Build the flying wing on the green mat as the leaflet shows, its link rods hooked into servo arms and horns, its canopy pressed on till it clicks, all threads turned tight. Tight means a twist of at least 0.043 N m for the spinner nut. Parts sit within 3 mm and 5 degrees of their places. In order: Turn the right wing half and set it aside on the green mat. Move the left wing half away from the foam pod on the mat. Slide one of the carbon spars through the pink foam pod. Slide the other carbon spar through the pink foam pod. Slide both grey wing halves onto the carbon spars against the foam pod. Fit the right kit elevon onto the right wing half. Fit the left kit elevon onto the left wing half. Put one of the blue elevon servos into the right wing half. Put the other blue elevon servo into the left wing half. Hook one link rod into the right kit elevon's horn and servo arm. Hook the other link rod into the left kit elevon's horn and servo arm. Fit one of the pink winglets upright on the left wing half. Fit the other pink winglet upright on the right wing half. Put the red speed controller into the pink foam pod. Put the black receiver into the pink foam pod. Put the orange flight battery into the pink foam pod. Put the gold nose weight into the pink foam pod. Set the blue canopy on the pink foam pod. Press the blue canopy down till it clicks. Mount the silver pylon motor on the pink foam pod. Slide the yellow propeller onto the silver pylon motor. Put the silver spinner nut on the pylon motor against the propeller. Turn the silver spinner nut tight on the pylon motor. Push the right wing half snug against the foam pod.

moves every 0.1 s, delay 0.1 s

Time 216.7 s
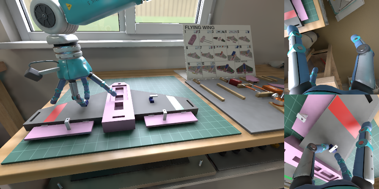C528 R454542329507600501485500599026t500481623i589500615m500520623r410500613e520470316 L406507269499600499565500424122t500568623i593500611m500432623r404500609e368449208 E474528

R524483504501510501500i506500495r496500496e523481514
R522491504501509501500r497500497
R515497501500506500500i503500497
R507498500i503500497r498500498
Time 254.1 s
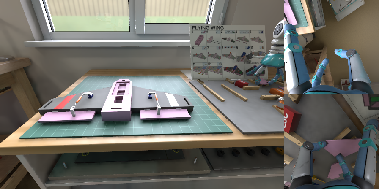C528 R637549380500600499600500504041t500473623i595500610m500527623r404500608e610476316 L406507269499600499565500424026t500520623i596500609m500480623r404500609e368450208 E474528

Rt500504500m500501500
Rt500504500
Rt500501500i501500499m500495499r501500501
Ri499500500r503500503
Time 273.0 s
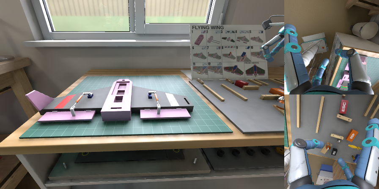C528 R613519347500600499587500451049t500468613i596500608m500531611r404500608e635448280 L406507270500600500413500549027t500520623i596500608m500480624r407500611e382421209 E474528

R559512511500542499500t500499502i497500503r503500503
R559512511500542500500t500500499i501500500m500501500r499500500
R559512511501541500500t500501498m500501501
R557513511500539499500r499500499
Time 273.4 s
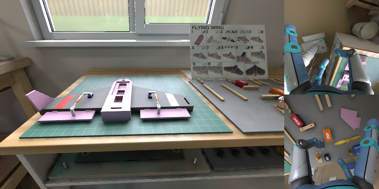C528 R639525353499600499540499408048t500468613i595500609m500529610r405500609e633448284 L406507270500600500413500549027t500520623i596500608m500480624r407500611e382421209 E474528

R553514510500536499500r499500499
R542517508501529499500
R529521505501520499500
R517526502500511499500
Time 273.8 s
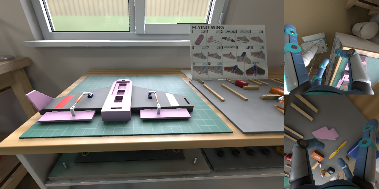C528 R660532357499600499488499401048t500469611i595500610m500531611r405500610e627455298 L406507270500600500413500549027t500520623i596500608m500480624r407500611e382421209 E474528

R508528501500505499500
R502526500
R500520499
R501510499
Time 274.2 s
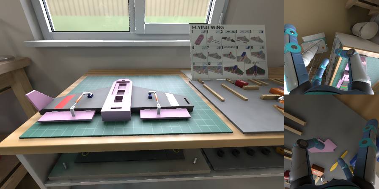C528 R665544358500600499477499403048t500469611i595500610m500531611r405500610e624466304 L406507270500600500413500549027t500520623i596500608m500480624r407500611e382421209 E474528

R500503500
R500499500
hold
R500499499
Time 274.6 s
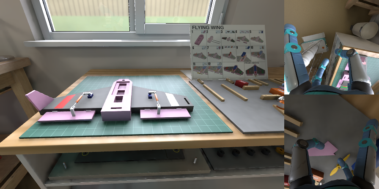C528 R665547358500600499478499403048t500469611i595500610m500531611r405500610e623468305 L406507270500600500413500549027t500520623i596500608m500480624r407500611e382421209 E474528

R500505500500500501500
R501511501501501502500
R501513501
R500511500
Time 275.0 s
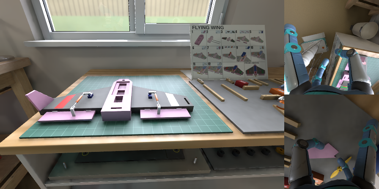C528 R665551358499600500477499403048t500469611i595500610m500531611r405500610e623472305 L406507270500600500413500549027t500520623i596500608m500480624r407500611e382421209 E474528

hold
R501500500
R501499500
hold
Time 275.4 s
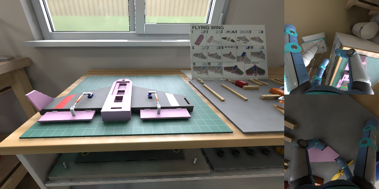C528 R665553359499600500477500403048t500469611i595500610m500531611r405500610e622475306 L406507270500600500413500549027t500520623i596500608m500480624r407500611e382421209 E474528

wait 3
R500500499
hold
R500500499
hold
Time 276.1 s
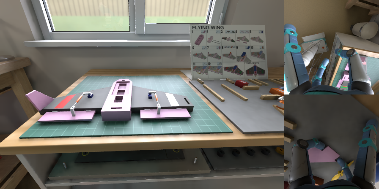C528 R665553359499600500477500403048t500469611i595500610m500530611r405500610e622475306 L406507270500600500413500549027t500520623i596500608m500480624r407500611e382421209 E474528

R500501500
Rt500504500m500495500
hold
hold
Rt500504500m500496500
